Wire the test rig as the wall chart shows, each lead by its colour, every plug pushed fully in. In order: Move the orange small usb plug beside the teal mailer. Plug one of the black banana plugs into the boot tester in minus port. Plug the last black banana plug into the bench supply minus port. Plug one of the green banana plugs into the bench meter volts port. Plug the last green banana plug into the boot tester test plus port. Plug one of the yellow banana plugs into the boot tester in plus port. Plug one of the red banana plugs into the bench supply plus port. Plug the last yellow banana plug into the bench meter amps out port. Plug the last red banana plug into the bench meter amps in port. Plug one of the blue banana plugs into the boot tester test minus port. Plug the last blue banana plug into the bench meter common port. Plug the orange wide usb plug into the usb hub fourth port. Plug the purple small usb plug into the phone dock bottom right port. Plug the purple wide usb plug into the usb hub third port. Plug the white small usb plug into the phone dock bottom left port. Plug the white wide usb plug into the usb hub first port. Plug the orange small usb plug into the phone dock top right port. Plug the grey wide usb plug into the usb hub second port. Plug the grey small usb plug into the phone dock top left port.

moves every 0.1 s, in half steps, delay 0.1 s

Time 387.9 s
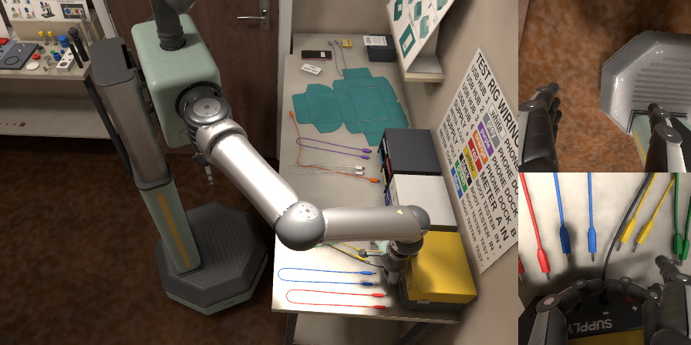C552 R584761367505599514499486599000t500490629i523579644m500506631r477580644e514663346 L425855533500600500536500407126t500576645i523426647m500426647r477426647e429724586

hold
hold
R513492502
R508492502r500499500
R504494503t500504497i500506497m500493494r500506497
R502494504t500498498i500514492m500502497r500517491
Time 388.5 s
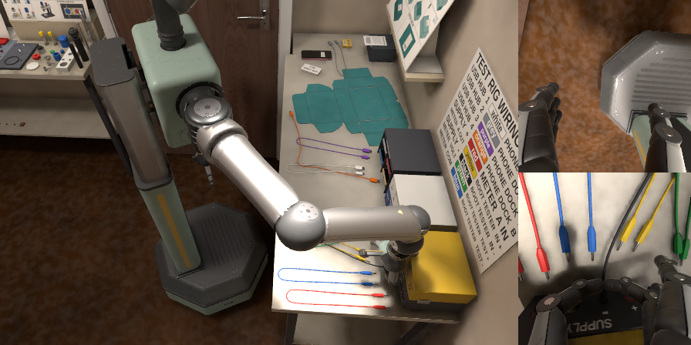C552 R584761367506599514499486599000t500490629i523579645m500505631r477578645e512663345 L425855533500600500536500407126t500576645i523426647m500426647r477426647e429724586

R500494504t500494500i500522486m500509499r500518490
R499494503t500494500i500516489m500510500r500514490
Rt500495500i500511492r500507494
R494494501t500498500m500503501r500506494
R488480502
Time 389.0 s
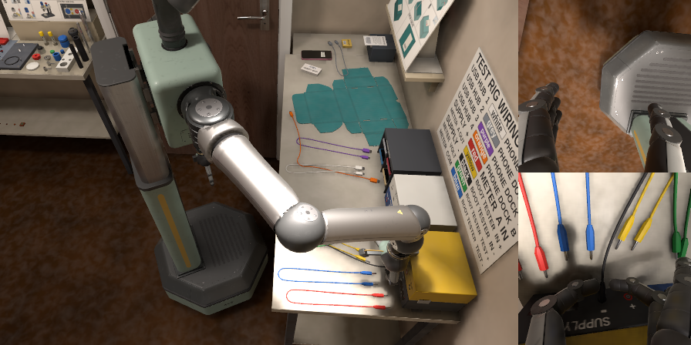C552 R584761367506599514498486599014t500483629i523601631m500515630r477596635e512663345 L425855533500600500536500407126t500576645i523426647m500426647r477426647e429724586

R480466504
R466462512500496500500
R454462528500492500500
R454466557498484501500r500505496
R459468582498474501500
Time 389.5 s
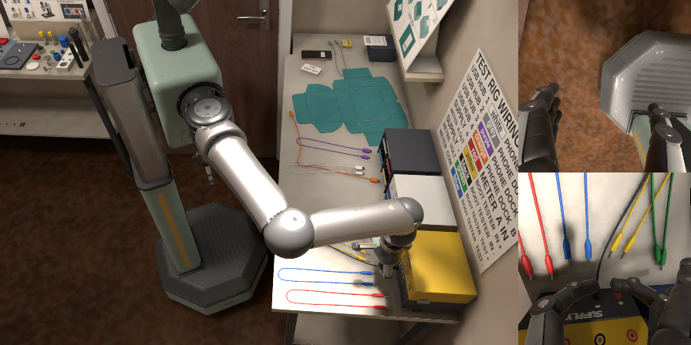C552 R576752372506599514494487599014t500483629i523602629m500515631r477598633e505662341 L425855533500600500536500407126t500576645i523426647m500426647r477426647e429724586

R463468591499470503500r500503497
R465470586499472503500r500503497
R472478566498478501500
R478484544498486501500r500503498
R487490523501494502500
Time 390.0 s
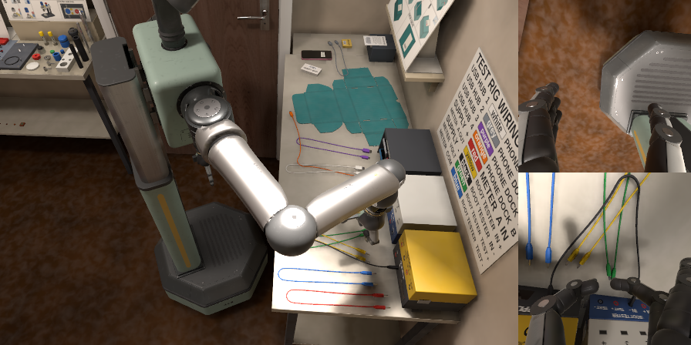C552 R567745393502599512471489595014t500483629i523602629m500515631r477600632e508661343 L425855533500600500536500407126t500576645i523426647m500426647r477426647e429724586

hold
hold
Rr500501499
R498502501
R501520502
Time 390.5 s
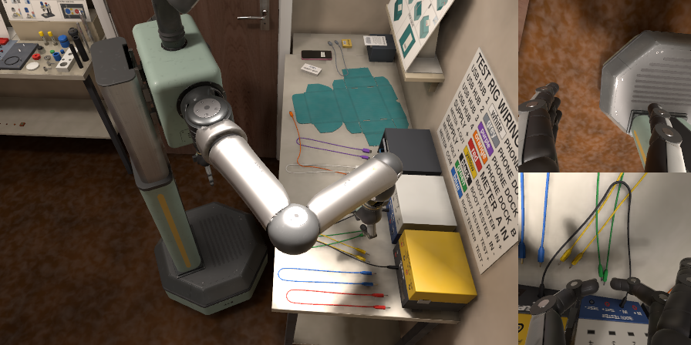C552 R566745394501599513469488594014t500483629i523602629m500515631r477602629e509661343 L425855533500600500536500407126t500576645i523426647m500426647r477426647e429724586

R504540503e512500505
R506560503e515502510
R506568503e518506513
R503560501
R501544502
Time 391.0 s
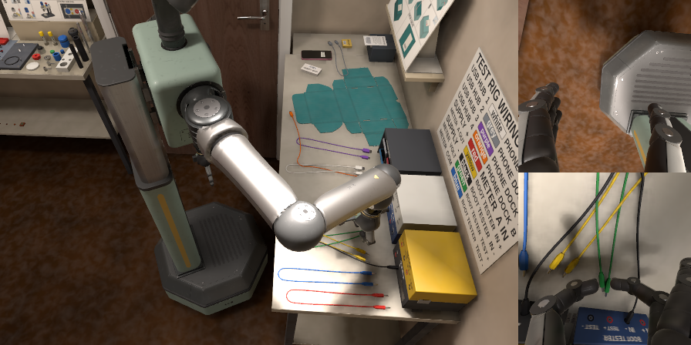C552 R568759395500599513469488594014t500483629i523602629m500515631r477602629e513662346 L425855533500600500536500407126t500576645i523426647m500426647r477426647e429724586

R501534502
R503526501
R501514502
R499504503
Rt500502501m500496500
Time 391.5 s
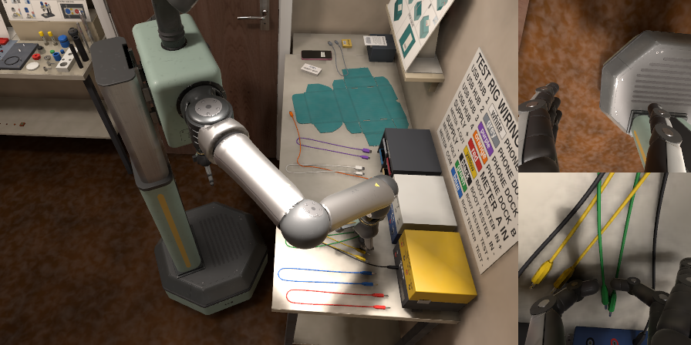C552 R569766395501599513469488594013t500484628i523602629m500515631r477602629e515664347 L425855533500600500536500407126t500576645i523426647m500426647r477426647e429724586

Rt500504501m500495500
Rm500495500
R500502500t500503501m500495500
Rt500503501m500495500
Rt500503501
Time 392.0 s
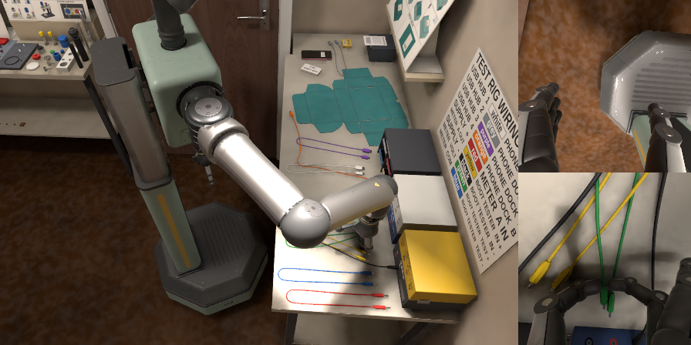C552 R569766396501599513469488594004t500488628i523602629m500510630r477602629e515664347 L425855533500600500536500407126t500576645i523426647m500426647r477426647e429724586

Rt500503501m500496501
R497502499t500501501m500500501
Rt500500499i500499501m500497499r500499501
Rt500502498i500496503m500494497r500495504
Ri500494505r500494505
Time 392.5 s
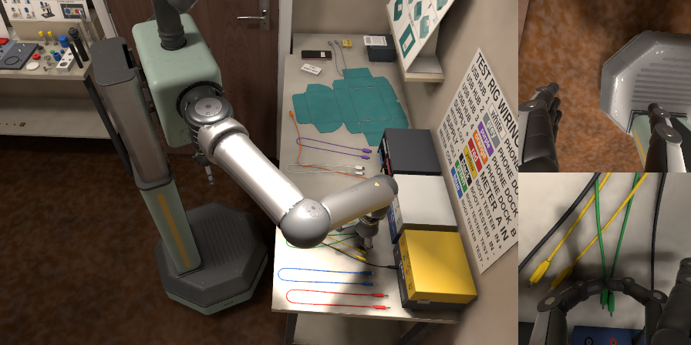C552 R569766396501599513469488594000t500490628i523602630m500508630r477602630e515664347 L425855533500600500536500407126t500576645i523426647m500426647r477426647e429724586

R499502498t500502499i500494505m500495498r500494505
Ri500494505r500494505
Ri500494504r500494505
Ri500497502r500496503
Ri500498501r500499500
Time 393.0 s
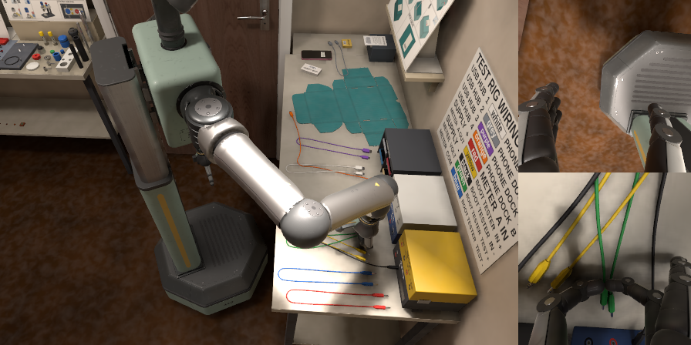C552 R570766396501599513469488594000t500491628i523592637m500508629r477593637e515664347 L425855533500600500536500407126t500576645i523426647m500426647r477426647e429724586

Ri500497502r500502498
R499490498
R499472498i500499501
R500448496r500506496
R497430490i500499500r500505496
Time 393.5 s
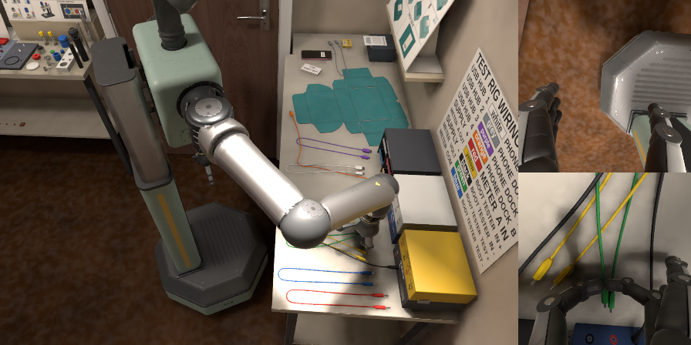C552 R570763395501599513469488594000t500490628i523590639m500507630r477590639e513663346 L425855533500600500536500407126t500576645i523426647m500426647r477426647e429724586

R496434468500506500500i500498501r500503498
R498456437496518502500i500497502r500501499
R498470414495526503500i500496502
R499474402494528501500i500496502
R498472401494526501500i500497502r500497502
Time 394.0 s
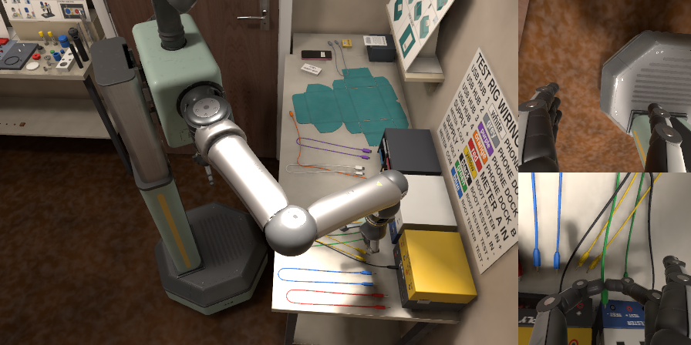C552 R570749380502599511484490598000t500490628i523586641m500507630r477592638e504661340 L425855533500600500536500407126t500576645i523426647m500426647r477426647e429724586

R499472402495526503500i500498501r500495503
R503478418496522502500
R512486448496514500500
R522494470r500497502
R533500489498502501500r500497502
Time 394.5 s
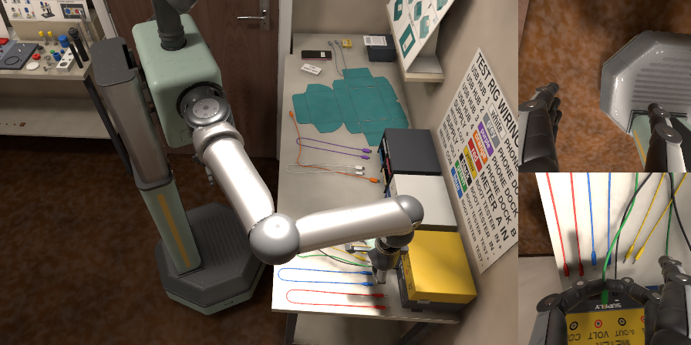C552 R571744358502600507503493600000t500490628i523583643m500507630r477587640e501661339 L425855533500600500536500407126t500576645i523426647m500426647r477426647e429724586

R529502498
R513500499
R500496500499500498500i500499500
hold
hold
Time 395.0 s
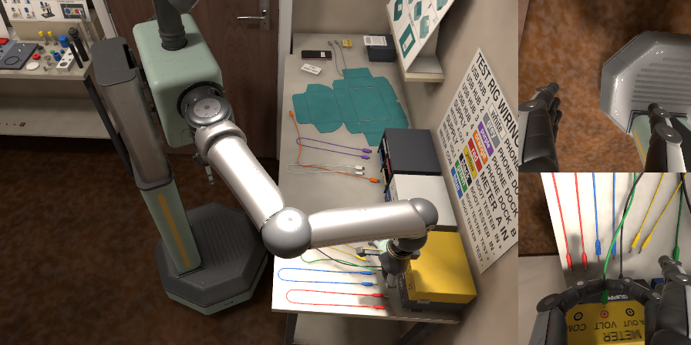C552 R576745357502600507503493600000t500490628i523582643m500507630r477585642e505661341 L425855533500600500536500407126t500576645i523426647m500426647r477426647e429724586

hold
R507494501
R513490499
R512494500
R509502500
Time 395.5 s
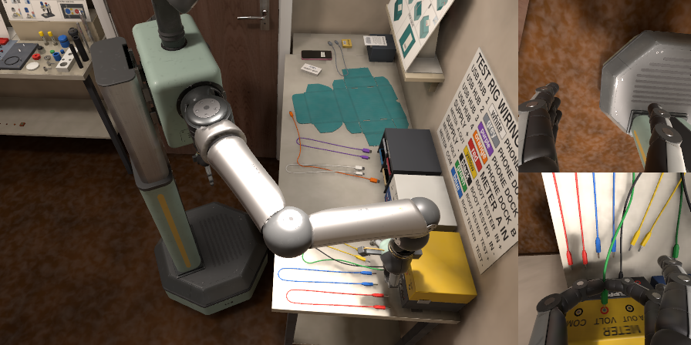C552 R578744357502600507503493600000t500490628i523582643m500507630r477585642e507661342 L425855533500600500536500407126t500576645i523426647m500426647r477426647e429724586

R509504500
R509502500
R512498500
R515496499i500501500r500500499
R518496499i500502499m500495498r500501499
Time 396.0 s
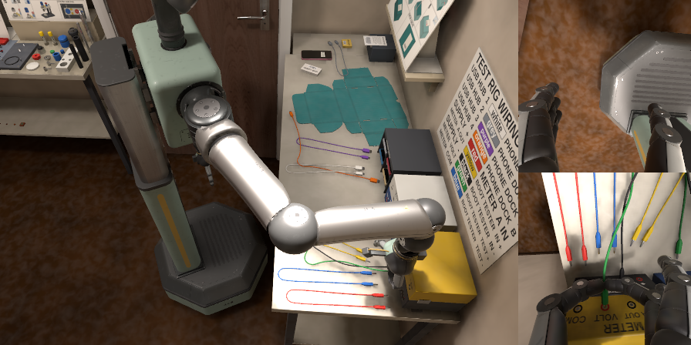C552 R581745357502600507503493600000t500490628i523582643m500507630r477585642e510661344 L425855533500600500536500407126t500576645i523426647m500426647r477426647e429724586

R519496501i500503499
R523496505t500503498m500494497e518492513
R525496504t500505498m500492496e519490514
R520494503t500506497i500499500m500491495r500499500
Ri500498501m500490494r500498501
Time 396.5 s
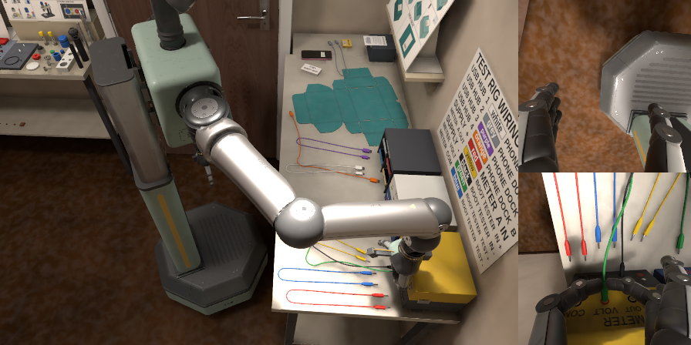C552 R584745356502600507503493600002t500489629i523585641m500509631r477585641e513659346 L425855533500600500536500407126t500576645i523426647m500426647r477426647e429724586

Rt500507496i500498501m500489493r500498501
Rt500508495i500497502m500488492r500497502
R508496502i500496502r500496502
R511496503
R514496504i500497501r500496502
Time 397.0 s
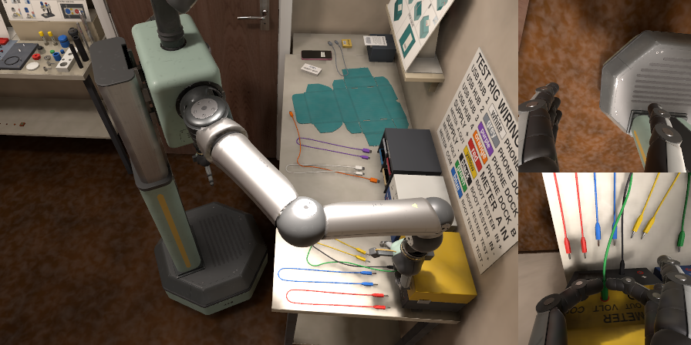C552 R585745356501600507503493600002t500489629i523581644m500509631r477581643e514659346 L425855533500600500536500407126t500576645i523426647m500426647r477426647e429724586

hold
hold
R511496503
R506496503t500506496i500499501m500490494
R504496503t500502499i500500501m500496498r500499500
R502496504t500499500i500500499m500501500r500501500
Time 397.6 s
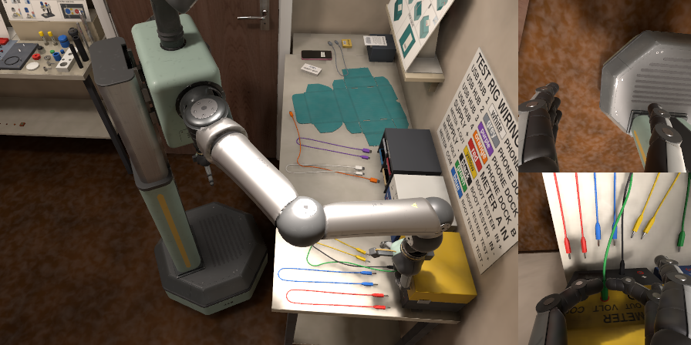C552 R585745356502600507503493600002t500489629i523579645m500509631r477579645e513660346 L425855533500600500536500407126t500576645i523426647m500426647r477426647e429724586

R500496504i500500499
Rt500499500m500501500r500501500
R499496503t500499500i500501500m500501500
R497494504t500497500m500504500r500500499
R491482505t500495499i500508497m500506499r500504498
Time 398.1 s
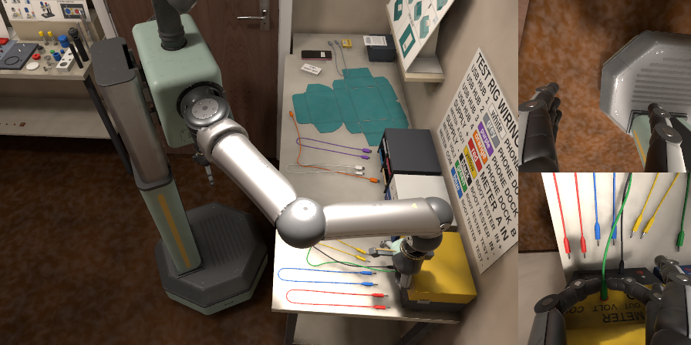C552 R585745357502600507503493600006t500487630i523579644m500510632r477580644e513660346 L425855533500600500536500407126t500576645i523426647m500426647r477426647e429724586

R486470503t500495499i500513493m500504499r500515491
R480472502t500497499i500514492r500517490e486486492 Le498500501
R477482504t500500499i500513491r500513491e484486493
R478486505t500501500i500511492r500509493e486488492 Le500500500
R478490505i500507494r500506495e484490493
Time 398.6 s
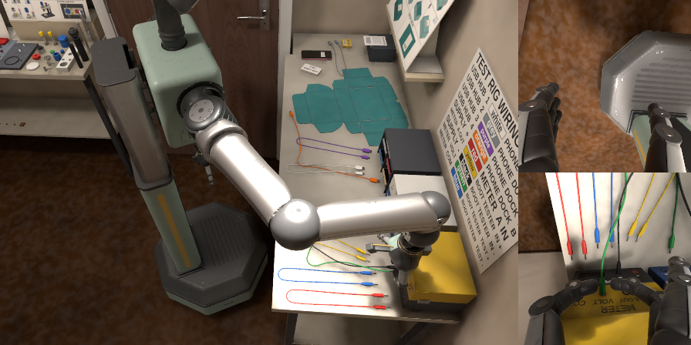C552 R581739358502600507503493600014t500483628i523596635m500515631r477597634e508657343 L425855533500600500536500407126t500576645i523426647m500426647r477426647e428724586

R479486507i500505496r500504496e486488492 Le500500500
R478488510r500502498e485490494
R477490540502498499500e487498493
R475496575504496498500
R476498593505494497500
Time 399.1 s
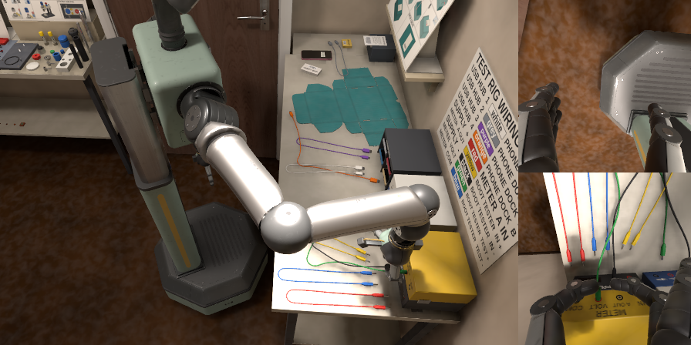C552 R575737364503600508502492600014t500483629i523603629m500515631r477602630e504656341 L425855533500600500536500407126t500576645i523426647m500426647r477426647e428724586

R480498596505494497500e508502502
R480498596505494497500e515500506
R480504593505494497500e518500508
R488518586
R493530575
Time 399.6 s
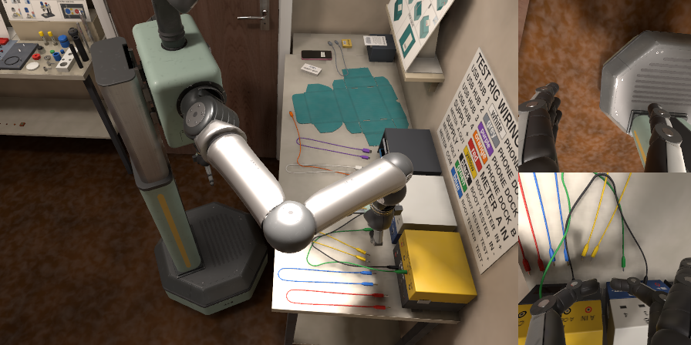C552 R570739390505599511496489599014t500483629i523603629m500515631r477602630e509656343 L425855533500600500536500407126t500576645i523426647m500426647r477426647e428724586

R499530556
R500524537
R499512519
hold
R497498499502500499500
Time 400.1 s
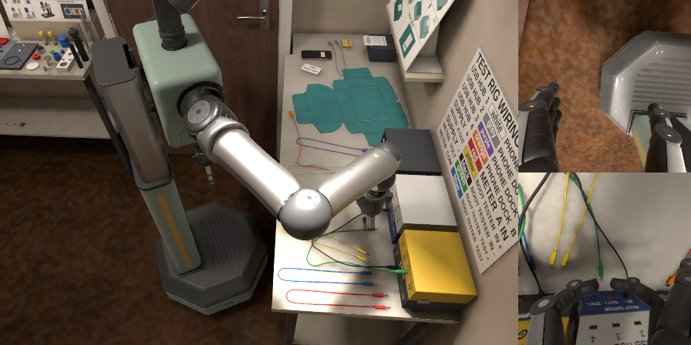C552 R571745401505599512496489599014t500483629i523603629m500515631r477602630e514654347 L425855533500600500536500407126t500576645i523426647m500426647r477426647e428724586

hold
R498500501
R501516502
R503538501
R504558500e514522508 Le500500500
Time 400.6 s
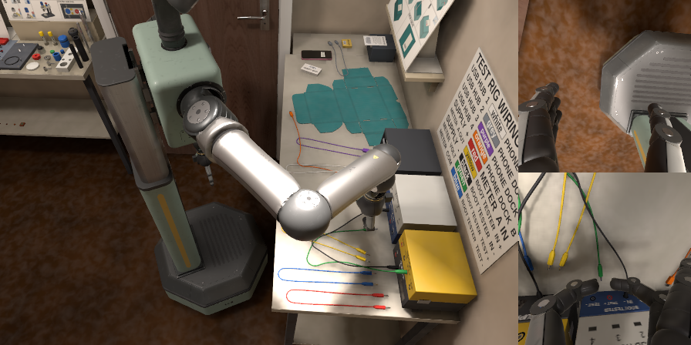C552 R571748401505599512496488599014t500483629i523603629m500515631r477602630e515655348 L425855533500600500536500407126t500576645i523426647m500426647r477426647e428724586

R506570499500498500500e518528513
R504562498e516518509
R501546502e513510507
R501534502e512506509
R503526501
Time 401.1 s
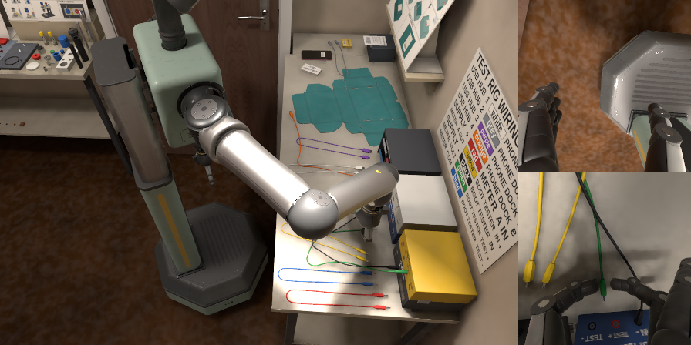C552 R572764401504599512495488599014t500483629i523603629m500515631r477602630e519660351 L425855533500600500536500407126t500576645i523426647m500426647r477426647e428724586

R502514499
hold
R498502501502500499500t500502501m500497500
Rt500503501m500495500
Rm500495500
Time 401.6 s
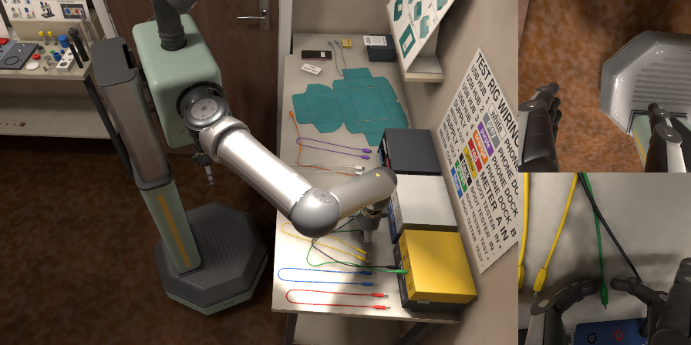C552 R573767401505599512496488599011t500485627i523603629m500514631r477602630e520660351 L425855533500600500536500407126t500576645i523426647m500426647r477426647e428724586

R498500501t500503502m500495500
R498500501m500495500
Rt500502501m500495500
Rt500498501m500499500
Rt500501500i500499501m500496498r500499501
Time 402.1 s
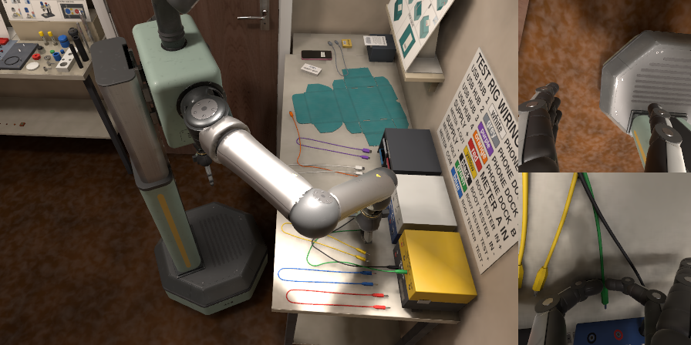C552 R573766401505599513495488599001t500489628i523603629m500508631r477602630e520660351 L425855533500600500536500407126t500576645i523426647m500426647r477426647e428724586

Rt500503499i500497503m500493496r500495505
Rt500504499i500493506m500491495r500494505
Ri500493506r500494505
R498500501t500504498i500493506r500494505
Ri500493505r500493505
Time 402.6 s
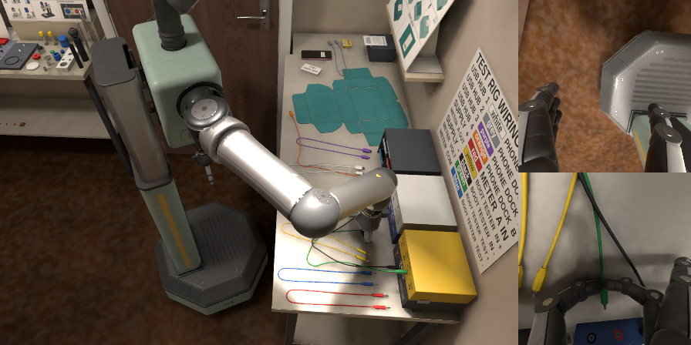C552 R573767401505599513495488599000t500489628i523596635m500506631r477596635e520660351 L425855533500600500536500407126t500576645i523426647m500426647r477426647e428724586

Ri500494504r500493505
Ri500495503
Ri500495503r500495503
Ri500495503
R498492501t500506498i500495503m500490494
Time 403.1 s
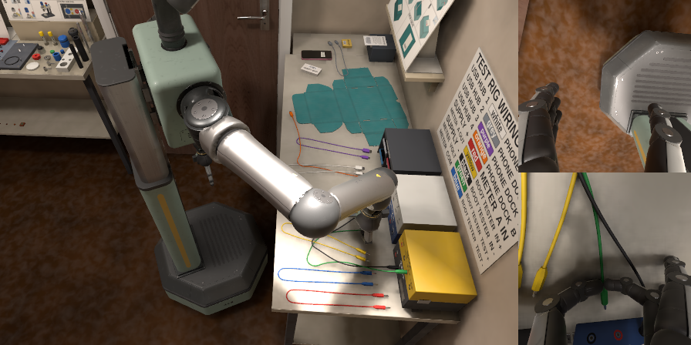C552 R574767401505599513495488599000t500489627i523588640m500506631r477586641e520660351 L425855533500600500536500407126t500576645i523426647m500426647r477426647e428724586

R497476499m500489493r500497501
R496458500t500504498i500496502m500492495r500497502
R492442502t500502499m500495497r500497502
R494444515500504500500r500498501
R500470534503512501500t500503499i500499500m500493496r500501499
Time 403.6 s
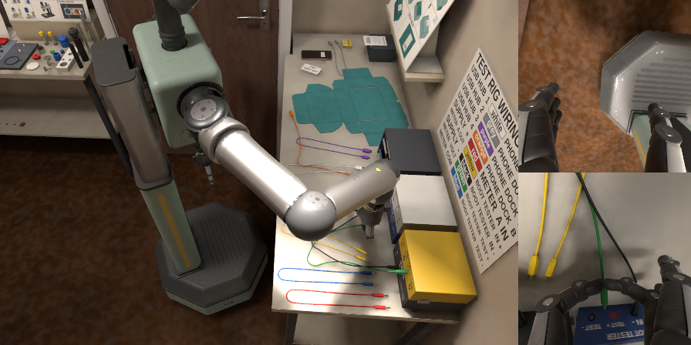C552 R573756402505599513497487599000t500489628i523582643m500506631r477582644e517658349 L425855533500600500536500407126t500576645i523426647m500426647r477426647e428724586

R512496539503514501500i500498501m500494497r500501499
R521520521r500500499
R526528506500502500500r500499500
R524526498i500501499r500499500
R517518498
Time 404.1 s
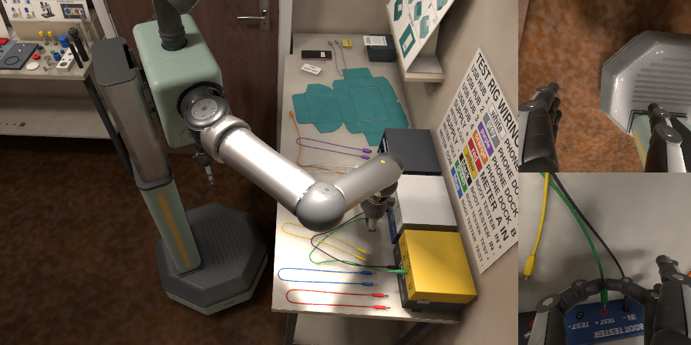C552 R579760407505599514503486599000t500489628i523581644m500506631r477582643e523658354 L425855533500600500536500407126t500576645i523426647m500426647r477426647e428724586

R506508499
hold
hold
R506496499
R515494499e510492510
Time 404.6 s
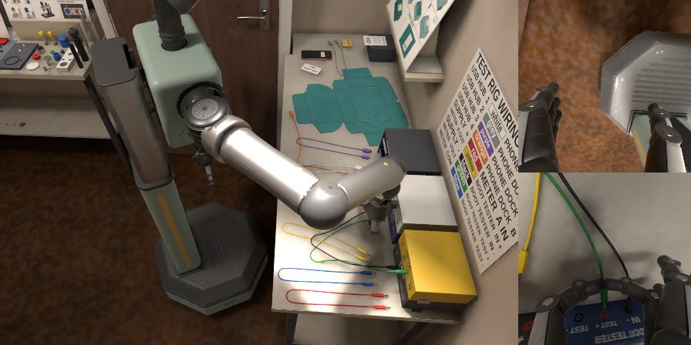C552 R581761407506599514503486599000t500489628i523582643m500506631r477582643e524659355 L425855533500600500536500407126t500576645i523426647m500426647r477426647e428724586

R515498499e512494514
R513502499e511496512
R509504500
R509500500
R509496500501500497500
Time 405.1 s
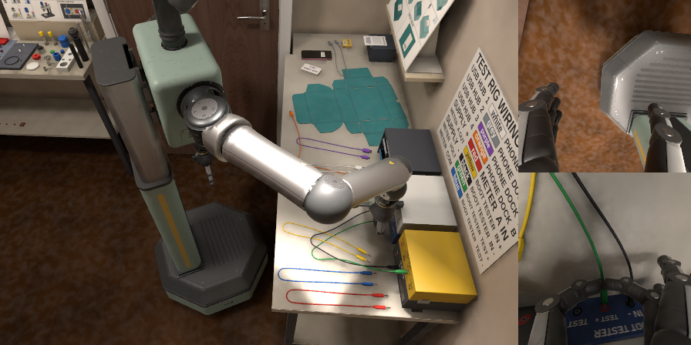C552 R584762407505599514503486599000t500489628i523582643m500506631r477582643e527658358 L425855533500600500536500407126t500576645i523426647m500426647r477426647e428724586

R512492500500502496500
R516490500t500504498i500498501m500492495r500499501
R519492501t500505498m500491495r500498501
R523494501501500497500t500503498i500501500m500494496r500501500
R525494500t500504498i500503498m500493496r500503499
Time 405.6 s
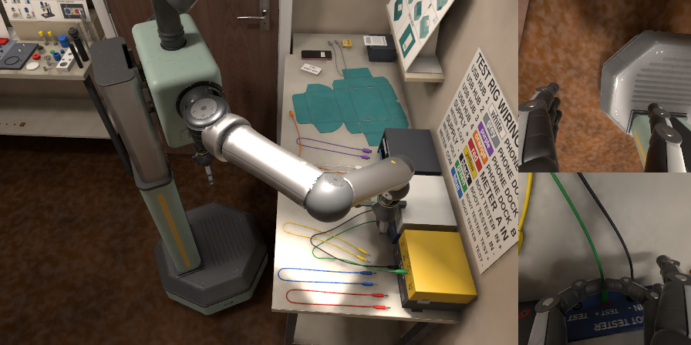C552 R587761407506599514504486599000t500489629i523581644m500506631r477581643e527658359 L425855533500600500536500407126t500576645i523426647m500426647r477426647e428724586

R522494499t500505497i500504498m500492495r500504498
Rm500491495
R512494500t500507496i500501500m500490494r500500499
Ri500499501m500489493r500499500
Ri500497501m500488493r500498501
R514494501t500508495i500497501m500487492r500497502
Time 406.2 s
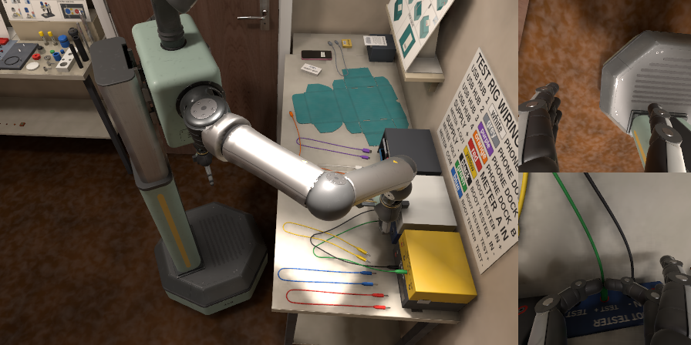C552 R588761406507599514504486599001t500488630i523583643m500507631r477583642e528658359 L425855533500600500536500407126t500576645i523426647m500426647r477426647e428724586

R516494500i500496502r500496502
hold
Ri500497502r500497501
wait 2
R512492500
R507492501
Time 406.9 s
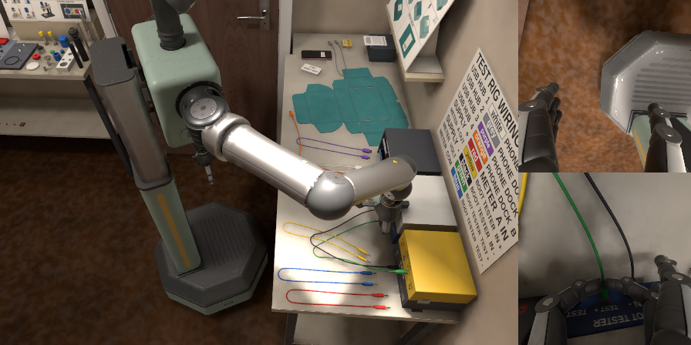C552 R588761406507599514504486599001t500488630i523579645m500507631r477578644e528658360 L425855533500600500536500407126t500576645i523426647m500426647r477426647e428724586

R503494501t500505496i500506497m500492494r500506498
R501494502t500500498i500517490m500501497r500513493
R501494502t500496499i500517490m500507499r500517489
R498494501t500495500i500513491m500508500r500516489
Ri500509493m500507501
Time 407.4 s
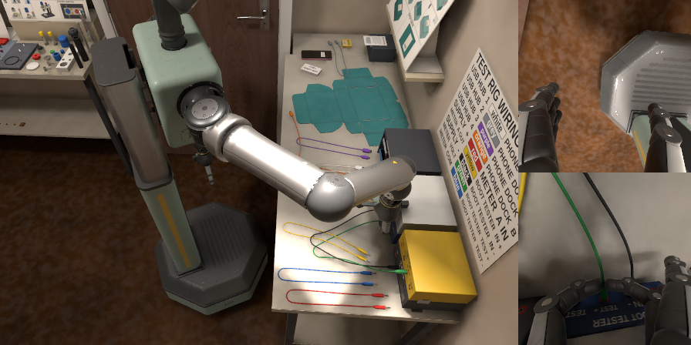C552 R588761407508599514504486599007t500486629i523594636m500510630r477592637e527658359 L425855533500600500536500407126t500576645i523426647m500426647r477426647e428724586

R496494500i500507494m500503500r500506495
R489482501t500499500m500501500r500504497
R482470501
R465464499i500502498
R448466492500502500500
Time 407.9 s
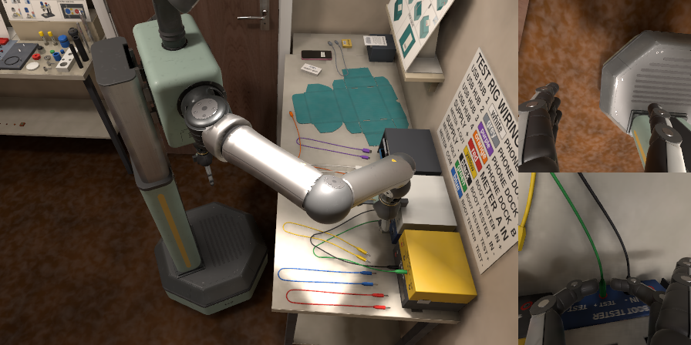C552 R585757407508599514503486599014t500483629i523601631m500515630r477603629e524657355 L425855533500600500536500407126t500576645i523426647m500426647r477426647e428724586

R450474480498512501500
R460480465499524503500
R463482454499530503500
R459480447500532500500
R458480445500532500500
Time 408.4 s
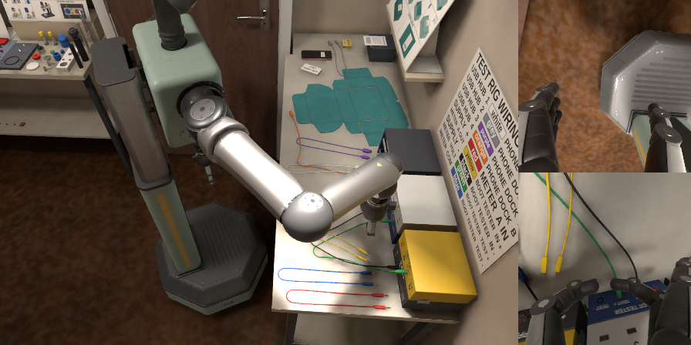C552 R574750398510599512522486597014t500483629i523601631m500515630r477603629e510659344 L425855533500600500536500407126t500576645i523426647m500426647r477426647e428724586

R458480445499532503500
R462480448499530503500
R465482453498528501500
R471486464498522501500
R480490477498514501500
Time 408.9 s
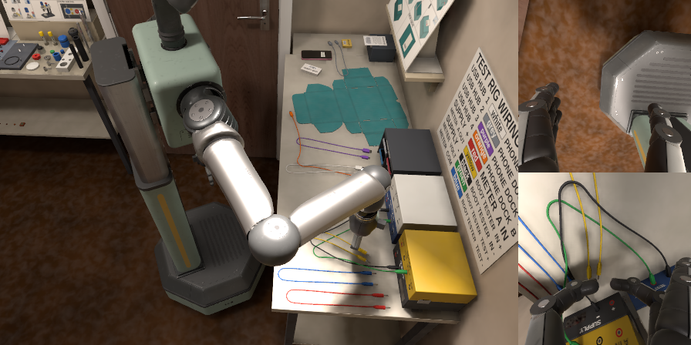C552 R563746383512599508549487586014t500483629i523601631m500515630r477603629e496663336 L425855533500600500536500407126t500576645i523426647m500426647r477426647e428724586

R490494490
R496498497500502500500
R498498501
hold
hold
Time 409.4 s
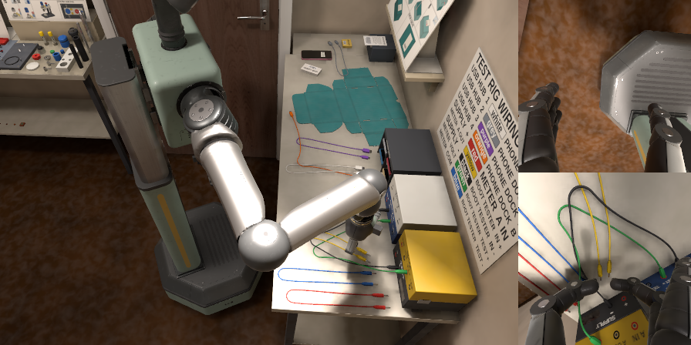C552 R562745381512599508553487584014t500483629i523601631m500515630r477603629e494664336 L425855533500600500536500407126t500576645i523426647m500426647r477426647e428724586

hold
R502512499498500501500
R504530498
R503550496
R503562496500502500500
R498558496
